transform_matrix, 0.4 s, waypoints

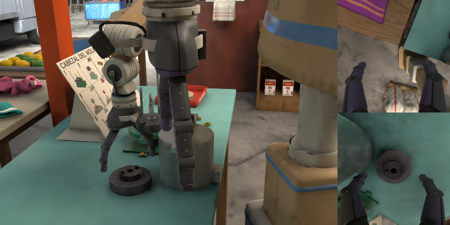R 445 -120 75, 0 0 -100, 91 41 0, 122, tips 0 -70 146, 0 69 147. L 392 340 328, 0 0 -100, 0 -100 0, 126, tips 0 75 146, 0 -74 147. Base. Camera 450 734 522, -12 -93 -36, -99 14 -3
right matrix: -0.409 0.913 -0.001 0.445 0.913 0.409 -0.001 -0.120 0.000 -0.001 -1.000 0.075; gripper: 0.122; thumb: 0.000 -0.070 0.146; index: 0.000 0.069 0.147
left matrix: 1.000 0.001 -0.001 0.392 0.001 -1.000 -0.002 0.340 -0.001 0.002 -1.000 0.328; gripper: 0.126; thumb: 0.000 0.075 0.146; index: 0.000 -0.074 0.147
base: 0.000 0.000 0.000

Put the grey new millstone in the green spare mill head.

right matrix: -0.409 0.913 0.002 0.448 0.913 0.409 0.000 -0.117 0.000 0.002 -1.000 0.018; gripper: 0.121; index: 0.000 0.068 0.147
left matrix: 1.000 0.001 -0.002 0.392 0.001 -1.000 -0.002 0.340 -0.002 0.002 -1.000 0.328
